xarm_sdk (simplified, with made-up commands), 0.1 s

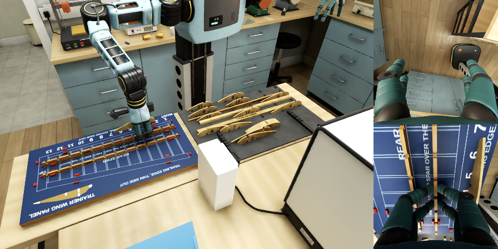R 316 -519 901, 0 -1 -100, -98 20 0, 0, tips 19 -8 130, 19 8 131, -19 8 131, -19 -8 130. L 303 505 1111, 0 0 -100, 0 -100 0, 112, tips 19 66 131, 19 -66 131, -19 -66 131, -19 66 131. Base. Camera 931 -715 1482, -64 40 -66, 55 83 -3
right.set_servo_cartesian([316.0, -519.4, 900.9, 180.0, -0.4, -101.6])
right.set_gripper_position(2)
right.move_thumb(18.6, -8.4, 130.3)
right.move_index(18.6, 8.1, 130.5)
right.move_middle(-18.6, 8.3, 130.8)
right.move_ring(-18.6, -8.2, 130.5)
left.set_servo_cartesian([303.1, 505.2, 1110.9, 179.9, 0.1, 0.0])
left.set_gripper_position(850)
left.move_thumb(18.6, 66.1, 131.0)
left.move_index(18.6, -66.2, 131.0)
left.move_middle(-18.6, -66.2, 131.0)
left.move_ring(-18.6, 66.2, 131.0)
base.move(0.0, 0.0, 0.0)

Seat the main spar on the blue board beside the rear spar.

right.set_servo_cartesian([316.8, -519.5, 895.5, 180.0, -0.5, -101.6])
right.set_gripper_position(0)
right.move_thumb(18.6, 2.6, 125.3)
right.move_index(18.6, -9.0, 121.3)
right.move_middle(-18.6, -9.9, 121.3)
right.move_ring(-18.6, 9.7, 120.6)
left.set_servo_cartesian([302.9, 505.4, 1110.9, 180.0, 0.1, 0.0])
base.move(-0.2, -0.2, 0.0)
